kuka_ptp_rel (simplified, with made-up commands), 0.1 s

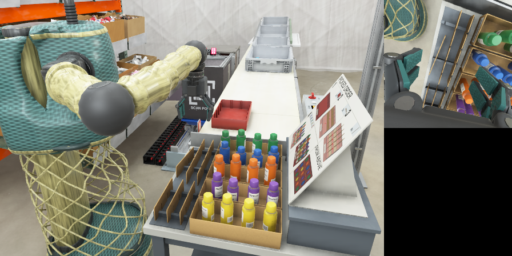R joints 100 63 90 133 -81 -93 -4, 529 -226 210, 0 0 -100, 96 -26 0, 96. Torso joints 571. Base. Camera 521 -1269 631, -1 91 -41, 100 0 -2

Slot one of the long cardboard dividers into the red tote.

PTP_REL {A1 -1.77, A2 0.28, A3 -0.97, A4 0.18, A5 -2.37, A6 1.08, A7 -0.02}
GRIP(56.5)
SET_torso({t1 0.9})
